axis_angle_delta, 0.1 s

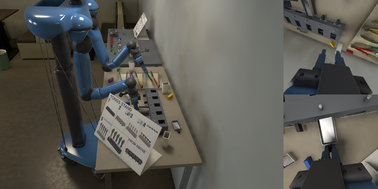R 404 -234 56, 19 1 -98, 3 -100 0, 11. L 490 -9 240, 49 -27 -83, 4 96 -29, 33. Base. Camera 299 -1364 992, 10 81 -58, 99 -10 4

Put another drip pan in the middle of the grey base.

right position: 0.1 0.0 0.0; rotation: 0.02 -0.97 -0.25 1.0; gripper: 0.0
left position: 0.0 0.0 0.0
base: 0.0 0.0 0.0
